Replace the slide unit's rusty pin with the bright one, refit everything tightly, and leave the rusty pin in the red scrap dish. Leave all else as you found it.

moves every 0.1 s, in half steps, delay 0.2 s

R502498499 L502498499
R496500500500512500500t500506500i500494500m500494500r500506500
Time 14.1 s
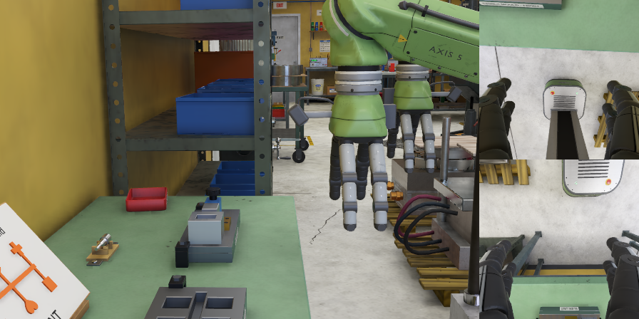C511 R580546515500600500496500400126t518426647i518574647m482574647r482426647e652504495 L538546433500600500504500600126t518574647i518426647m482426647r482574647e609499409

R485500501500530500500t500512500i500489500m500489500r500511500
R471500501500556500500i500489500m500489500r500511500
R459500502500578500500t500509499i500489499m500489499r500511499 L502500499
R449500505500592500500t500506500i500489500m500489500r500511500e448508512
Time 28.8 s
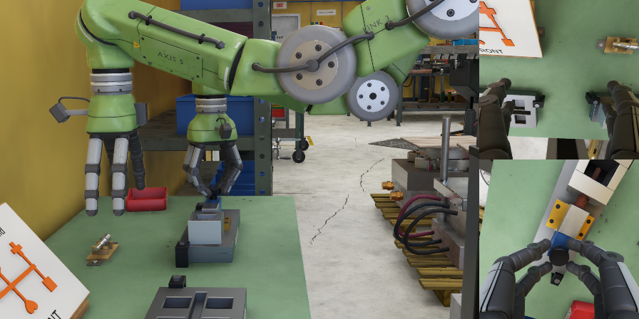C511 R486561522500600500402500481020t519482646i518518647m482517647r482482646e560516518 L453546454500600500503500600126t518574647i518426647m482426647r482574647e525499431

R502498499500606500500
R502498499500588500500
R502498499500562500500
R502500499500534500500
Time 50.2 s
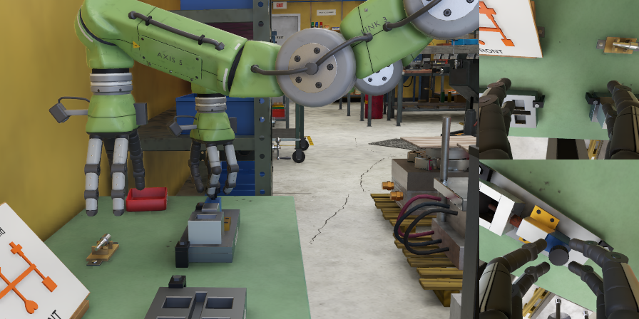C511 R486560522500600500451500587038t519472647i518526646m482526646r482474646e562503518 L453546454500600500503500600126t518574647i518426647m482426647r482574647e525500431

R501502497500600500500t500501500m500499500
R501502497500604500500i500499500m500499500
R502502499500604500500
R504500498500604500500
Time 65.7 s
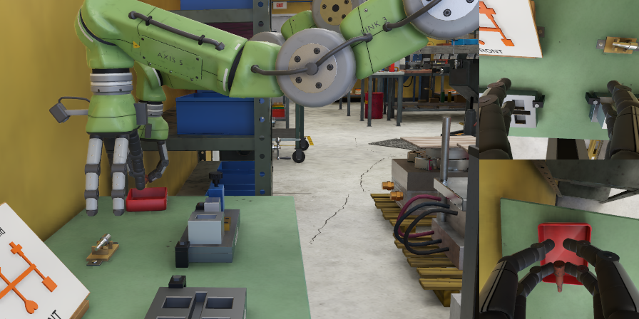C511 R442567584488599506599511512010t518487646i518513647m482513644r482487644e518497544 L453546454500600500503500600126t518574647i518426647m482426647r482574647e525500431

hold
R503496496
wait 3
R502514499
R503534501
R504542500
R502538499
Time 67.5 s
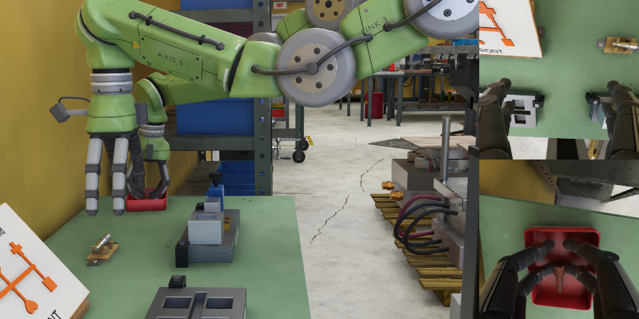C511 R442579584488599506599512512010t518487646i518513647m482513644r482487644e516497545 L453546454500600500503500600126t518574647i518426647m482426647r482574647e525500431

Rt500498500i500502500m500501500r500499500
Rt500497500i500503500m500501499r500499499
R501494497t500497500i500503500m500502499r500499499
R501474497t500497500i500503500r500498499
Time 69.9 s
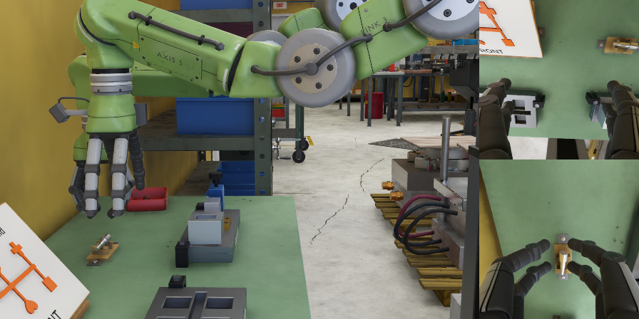C511 R435567503500600501600500495023t518481646i518520647m482519646r482480646e512497511 L453546454500600500503500600126t518574647i518426647m482426647r482574647e525500431

hold
hold
hold
hold
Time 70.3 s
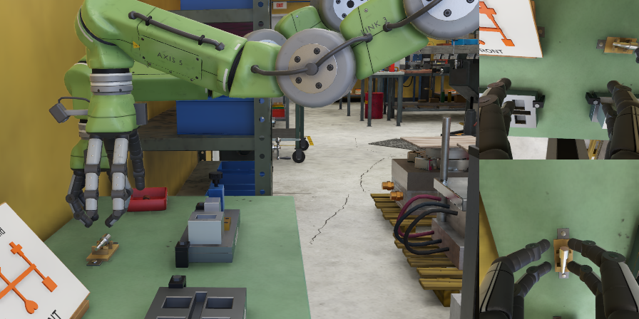C511 R434569502500600500600500494023t518481646i518520647m482519646r482480646e511497511 L453546454500600500503500600126t518574647i518426647m482426647r482574647e525500431

hold
R503498501
hold
hold
R503498501
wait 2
R510506498t500494500i500506500m500506500r500494500
R516514497t500491500i500508500m500509500r500492500
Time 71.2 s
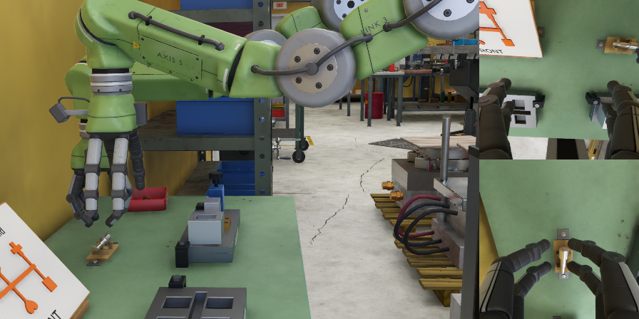C511 R435569503500600500600500494023t518481646i518520647m482519646r482480646e511497511 L453546454500600500503500600126t518574647i518426647m482426647r482574647e525500431

R514524498r500492500
R506530499
R502530499
R502526499
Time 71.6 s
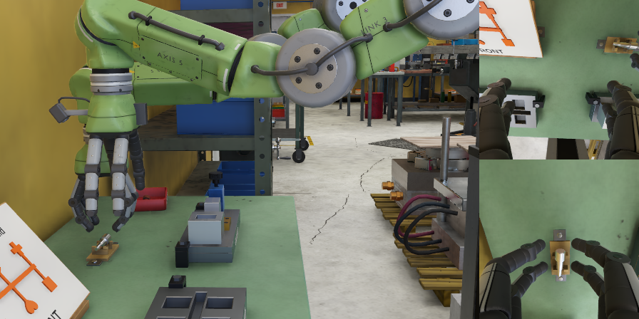C511 R437573502500600500600500494038t518472646i518527647m482527646r482473646e512499511 L453546454500600500503500600126t518574647i518426647m482426647r482574647e525500431

R502514499
hold
hold
R504498500
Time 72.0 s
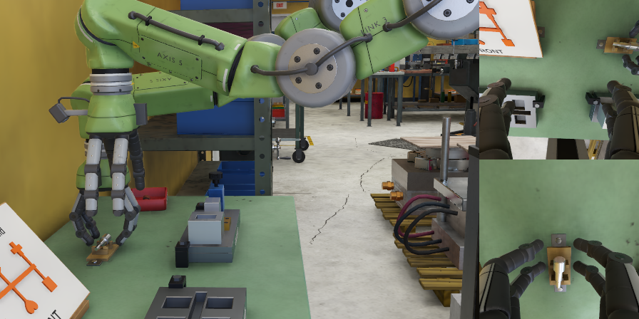C511 R436578502500600500600500494040t518472646i518528647m482528646r482472646e512499511 L453546454500600500503500600126t518574647i518426647m482426647r482574647e525500431

Rm500491500r500509500
Rm500489500r500511500
Rm500489500r500512500
Rm500488499r500512499
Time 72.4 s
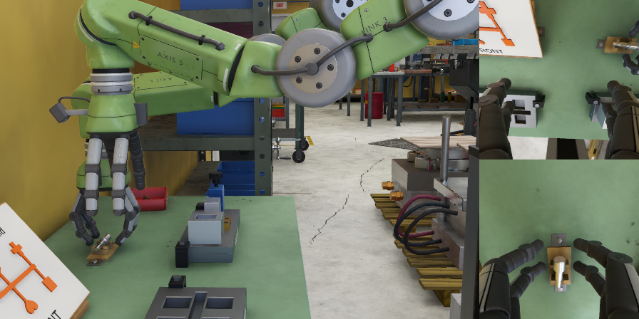C511 R437578502500600500600500494040t518472646i518528647m482525647r482475647e512499511 L453546454500600500503500600126t518574647i518426647m482426647r482574647e525500431

Rm500488499r500513499
Rm500487498r500513498
Rm500486497r500514497
hold
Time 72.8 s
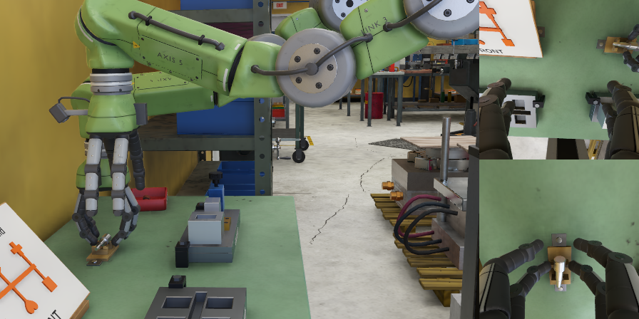C511 R436577502500600500600500494040t518472646i518528647m482521648r482481648e512499511 L453546454500600500503500600126t518574647i518426647m482426647r482574647e525500431

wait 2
Rm500493498r500507498
Rm500499500r500500501
R502502495t500499500i500501500m500501500r500499500
R502502490t500498500i500502500m500502500r500498500
R500500487t500497500i500503500m500502500r500498499
R501498488t500497500i500504500m500502499r500497499
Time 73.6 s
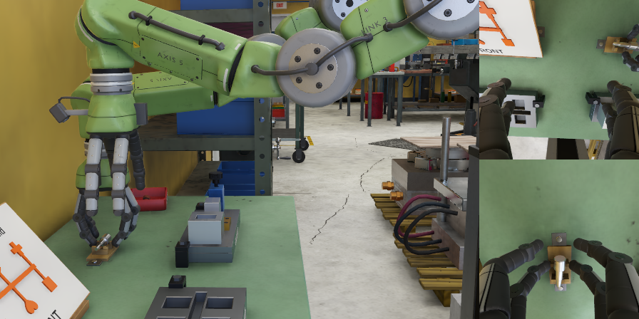C511 R436578501500600500600500494041t518471646i518528647m482522649r482479649e511498510 L453546454500600500503500600126t518574647i518426647m482426647r482574647e525500431

R501496493t500499500i500501500m500503499r500497499
Rt500501500i500499500m500506498r500494498
Rt500503501i500497500r500494499
Rt500503500r500495499
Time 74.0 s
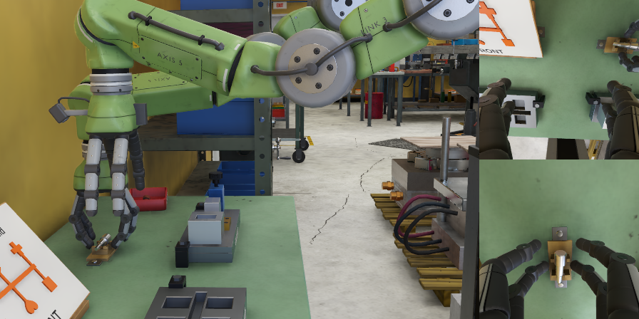C511 R436578499500600500600500494046t518469646i518531647m482525648r482476648e511498510 L453546454500600500503500600126t518574647i518426647m482426647r482574647e525500431

Rm500491499r500510499
Rm500486499r500514499
Rm500486499r500514498
Rm500486498r500514497
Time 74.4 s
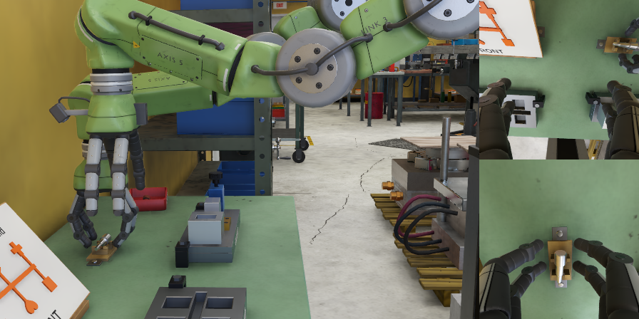C511 R436578500500600500600500494041t518472646i518528647m482522647r482479647e511498510 L453546454500600500503500600126t518574647i518426647m482426647r482574647e525500431

Rm500486497r500514497
Rm500488497
Rm500485495r500514496
Rm500485494r500514495
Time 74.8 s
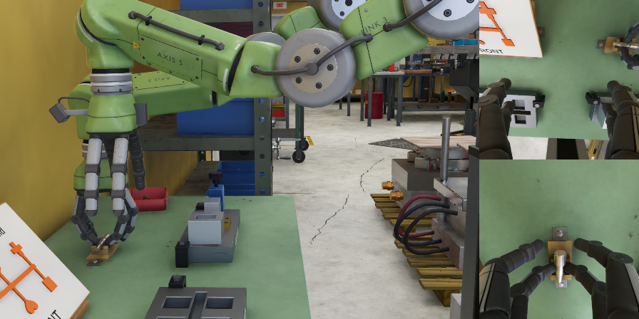C511 R436578500500600500600500494040t518472646i518528647m482512646r482489646e511498510 L453546454500600500503500600126t518574647i518426647m482426647r482574647e525500431

R504500500m500485494
Rr500514494
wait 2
R504496498
R502494495
R502494490
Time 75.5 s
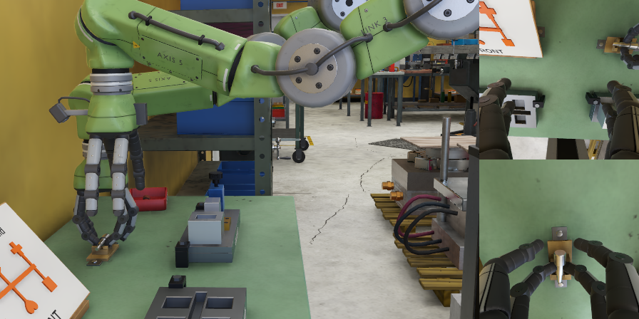C511 R436577499500600500600500494040t518472646i518528647m482512647r482489646e511498510 L453546454500600500503500600126t518574647i518426647m482426647r482574647e525500431

R501496488
R502500490
R503502492
hold
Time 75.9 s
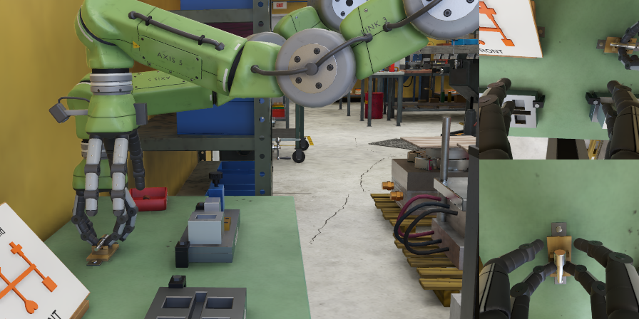C511 R436577497500600500600500494040t518472646i518528647m482512647r482489646e511498509 L453546454500600500503500600126t518574647i518426647m482426647r482574647e525500431

hold
Rm500489496r500511496
Rm500496499r500504499
Ri500501500m500501500r500499500
Rt500498500i500502500m500501500r500499500
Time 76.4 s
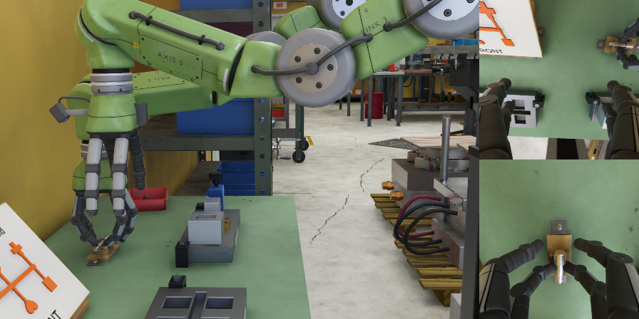C511 R436577497500600500600500494041t518472646i518528647m482513647r482488647e511498509 L453546454500600500503500600126t518574647i518426647m482426647r482574647e525500431

Rt500497500i500503500m500502500r500498500
Rt500496500i500503500m500503500r500498500
R504500503t500497500i500503500m500504500r500496500
R504500509t500499500i500501500m500505500r500496500
R503498512t500502500i500499500r500496500
R503498512t500503500i500497500m500506500r500494500
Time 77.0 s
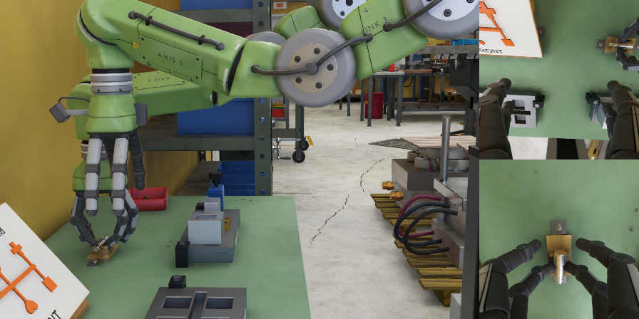C511 R436578498500600500600500494048t518468646i518532647m482515647r482486646e511498509 L453546454500600500503500600126t518574647i518426647m482426647r482574647e525500431

R504498509t500504500i500497500m500510500r500489500
Rm500510500r500489500
Rm500507500
Ri500499500
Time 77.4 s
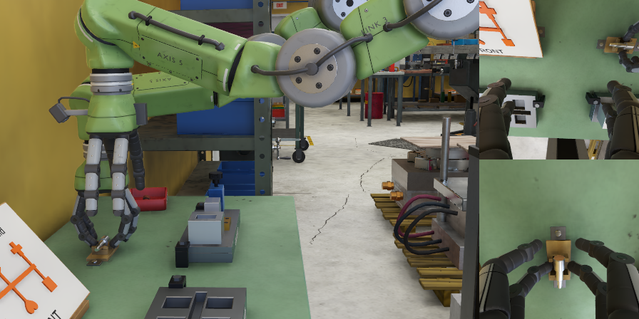C511 R437578500500600500600500494042t518471646i518529647m482523647r482478646e512499510 L453546454500600500503500600126t518574647i518426647m482426647r482574647e525500431

Rm500491500r500510500
R502498499m500488500
Rm500488500r500512500
Rm500487499r500513499
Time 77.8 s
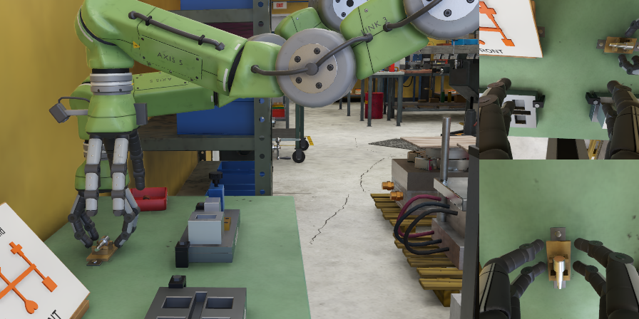C511 R437578500500600500600500494040t518472646i518528647m482524647r482476647e512499510 L453546454500600500503500600126t518574647i518426647m482426647r482574647e525500431

Rm500487498r500513498
Rm500486497r500514497
Rm500485495r500515495
hold
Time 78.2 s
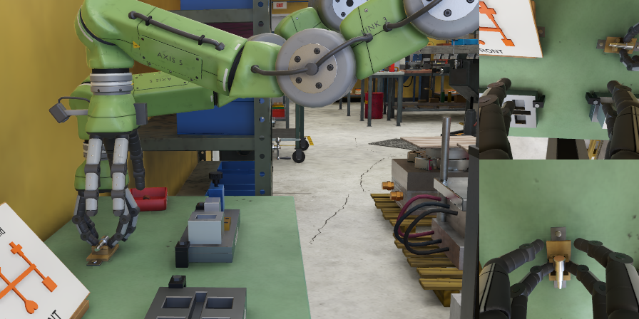C511 R437578500500600500600500494040t518472646i518528647m482514648r482486648e512498510 L453546454500600500503500600126t518574647i518426647m482426647r482574647e525500431

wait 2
R503482501
R503462501
R502438499
R507426501
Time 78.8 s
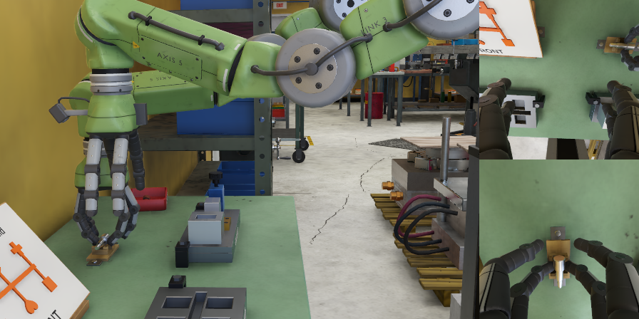C511 R436574500500600500600500494040t518472646i518528647m482514648r482486648e512499510 L453546454500600500503500600126t518574647i518426647m482426647r482574647e525500431

R520430506
R536444512
R554466517
R570484522
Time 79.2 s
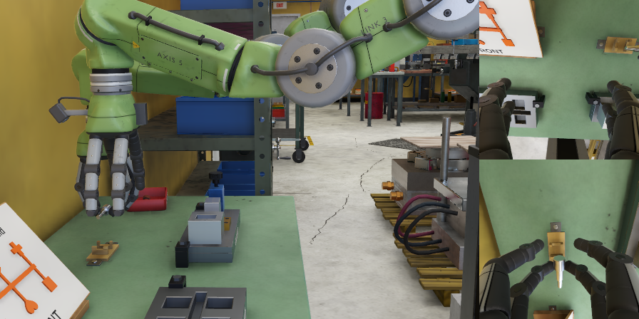C511 R440560501500600500600500494040t518472646i518528647m482514648r482486648e518500511 L453546454500600500503500600126t518574647i518426647m482426647r482574647e525500431

R588496527
R600500530
R607502534
R607500534
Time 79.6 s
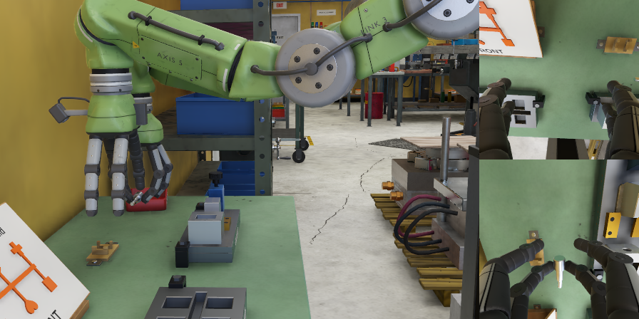C511 R458558506499600500600501494040t518472646i518528647m482514648r482486648e534506514 L453546454500600500503500600126t518574647i518426647m482426647r482574647e525500431

R601500532
R592502527
R570502522
R547500515
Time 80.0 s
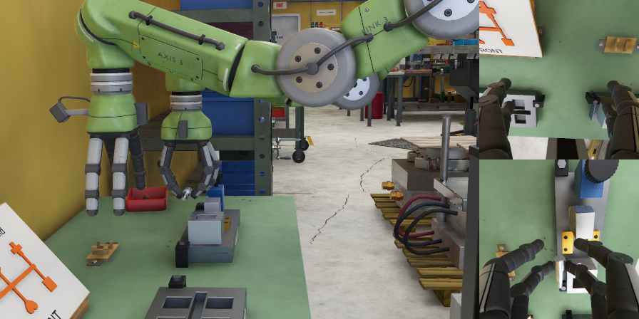C511 R479558513499600500600501494040t518472646i518528647m482514648r482486648e555510517 L453546454500600500503500600126t518574647i518426647m482426647r482574647e525500431

R526500508
hold
hold
hold
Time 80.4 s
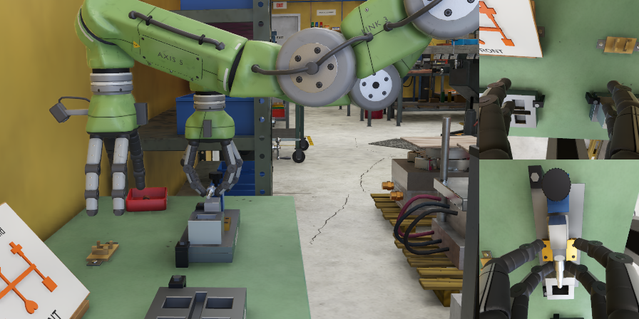C511 R485558516500600500600500494040t518472646i518528647m482514648r482486648e561510517 L453546454500600500503500600126t518574647i518426647m482426647r482574647e525500431

hold
R503512496
R503528496
R501532497
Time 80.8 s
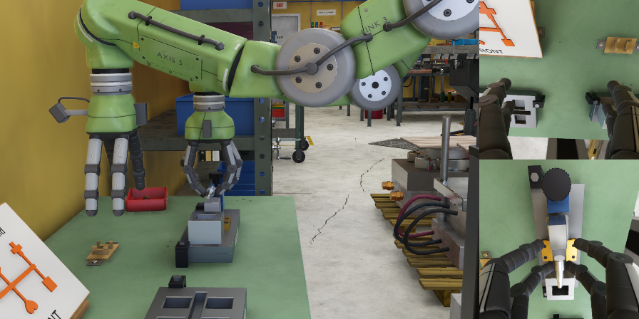C511 R485560515500600500600500494040t518472646i518528647m482514648r482486648e561511517 L453546454500600500503500600126t518574647i518426647m482426647r482574647e525500431

R502530499
R503528501
R502522504
R502512504
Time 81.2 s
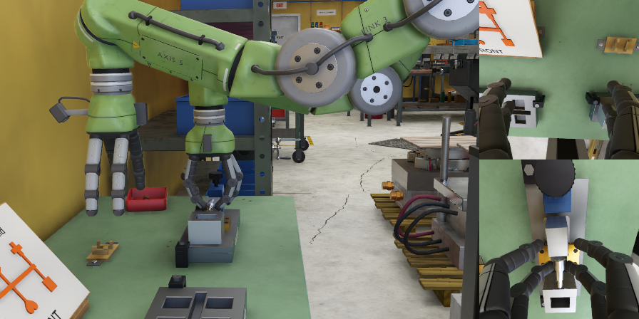C511 R485567515501600500600499494040t518472646i518528647m482514648r482486648e562513517 L453546454500600500503500600126t518574647i518426647m482426647r482574647e525500431

hold
hold
hold
Rt500510501i500488500
hold
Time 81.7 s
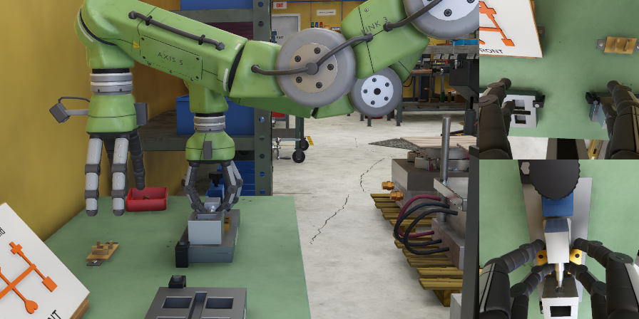C511 R485568516500600500600500494040t518472646i518528647m482514648r482486648e562513517 L453546454500600500503500600126t518574647i518426647m482426647r482574647e525500431

Rt500508500
Rt500506499i500494500
R504500498498500501500t500507498i500490498
Rt501510496i500486496
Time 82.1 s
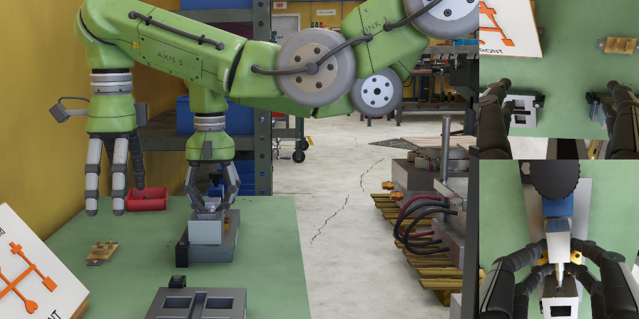C511 R485568516500600500600500494026t518479648i518521648m482514648r482486648e562513517 L453546454500600500503500600126t518574647i518426647m482426647r482574647e525500431

hold
hold
Rt499504499i500494498
Rt498506498i500491496
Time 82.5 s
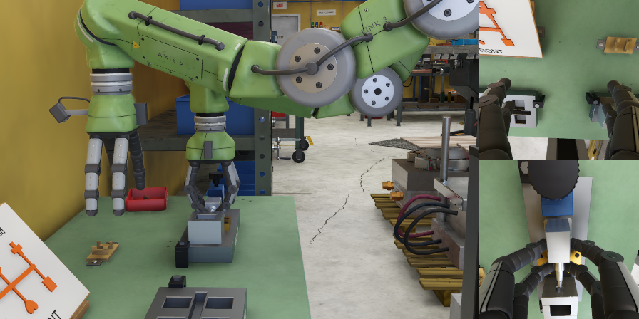C511 R485568516500600500600500494024t519480647i518520648m482514648r482486648e562513517 L453546454500600500503500600126t518574647i518426647m482426647r482574647e525500431

Rt498509498i500488495
Rt499511497i500486495
Rt500514496i500483494
R500500496t501516494i500482493
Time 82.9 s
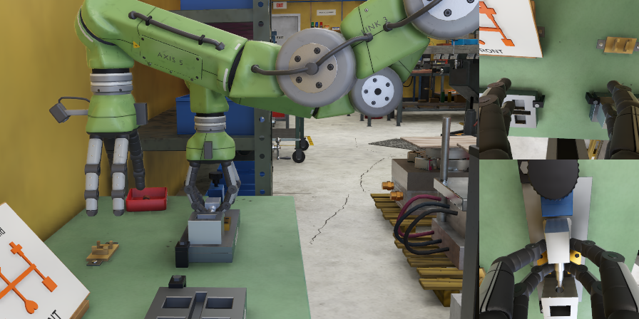C511 R485568516500600500600500494024t517479647i518519647m482514648r482486648e562513517 L453546454500600500503500600126t518574647i518426647m482426647r482574647e525500431

R501500488
R501500484
R500500482t501503499i500494499
R500500482t500504499i500491499
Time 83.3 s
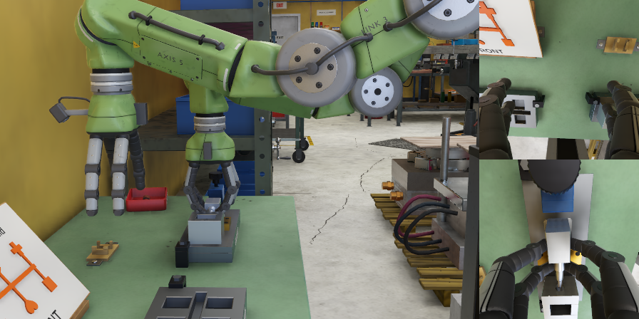C511 R485569514500600500600500494023t518481647i518520647m482514648r482486648e562513517 L453546454500600500503500600126t518574647i518426647m482426647r482574647e525500431

R500500482t500506498i500488498
R502500486t500508497i500485497
Rt499511496i500484495
Rt499514495i500482494
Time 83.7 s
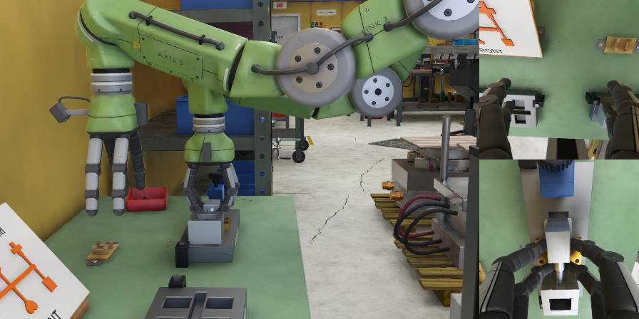C511 R485569511500600500600500494024t519479647i518519648m482514648r482486648e561513517 L453546454500600500503500600126t518574647i518426647m482426647r482574647e525500431

hold
hold
R502500490
R500500482
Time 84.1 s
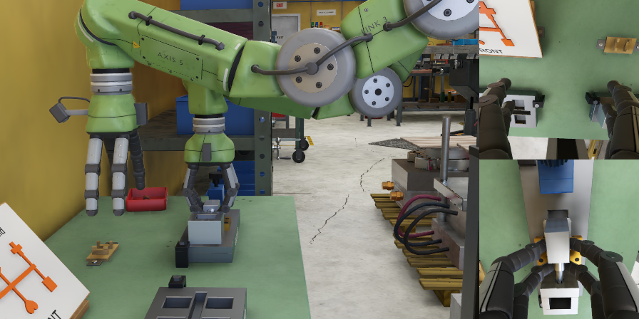C511 R485569511500600500600500494023t518479647i518519648m482514648r482486648e561513517 L453546454500600500503500600126t518574647i518426647m482426647r482574647e525500431

R500500480
R500500482
R500500487t501505499i500496498
Rt501507498i500494496
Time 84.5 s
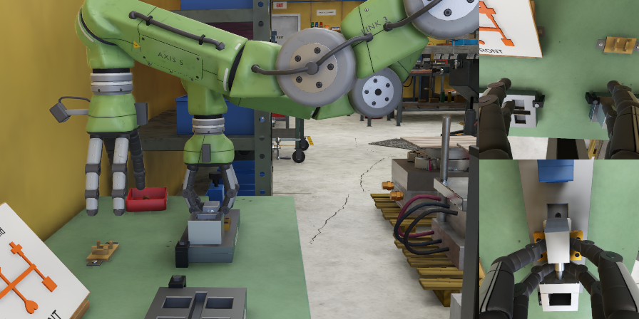C511 R485569508500600500600500494023t518479647i518519648m482514648r482486648e561513517 L453546454500600500503500600126t518574647i518426647m482426647r482574647e525500431

Rt502510498i500492496
Rt501512497i500488495
Rt501513497i500485495
R504500498500500500500t500511497i500486496m500488496r500512496
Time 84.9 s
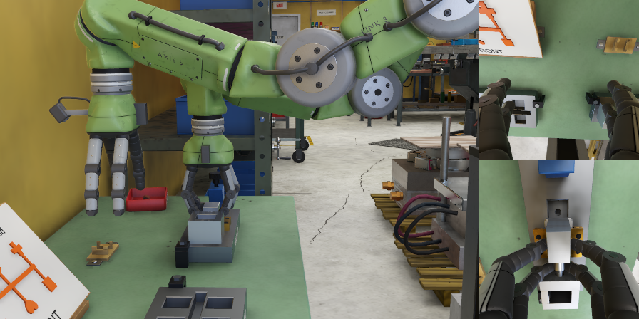C511 R485569507500600500600500494024t520481647i518521647m482514648r482486648e561513517 L453546454500600500503500600126t518574647i518426647m482426647r482574647e525500431

Rt500504499i500495499m500495499r500505499
Rt500499500i500501500m500501500r500499500
Rt500498500i500501500r500499500
R502498499t500498500i500502500m500502500r500498500
Rt500498499i500503499m500502499r500498499
